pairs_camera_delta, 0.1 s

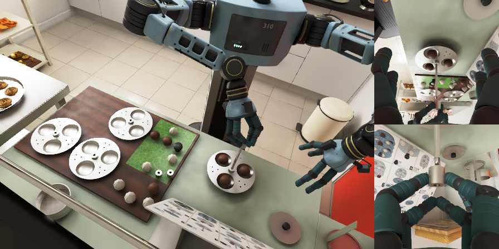R 178 53 713, 22 97 13, 91 -25 32, 16, tips 18 -16 130, 19 16 131, -19 5 127, -19 -6 127. L 351 126 707, -43 47 77, -37 69 -63, 112, tips 19 66 131, 19 -66 131, -19 -66 131, -19 66 131. Base. Camera 776, 9 -65 -76

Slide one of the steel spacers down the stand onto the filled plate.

R: position x=+0 y=-2 z=-2 rotation rx=+0.2 ry=+0.0 rz=+0.0 grip=-15 thumb thumb_x=+0 thumb_y=+13 thumb_z=-5 index index_x=+3 index_y=-22 index_z=-10 middle middle_x=+0 middle_y=-10 middle_z=-5 ring ring_x=+0 ring_y=+9 ring_z=-5 | L: position x=+0 y=-1 z=+0 rotation rx=+0.0 ry=+0.0 rz=+0.0 | base forward=+0 left=+0 turn_left=+0.0
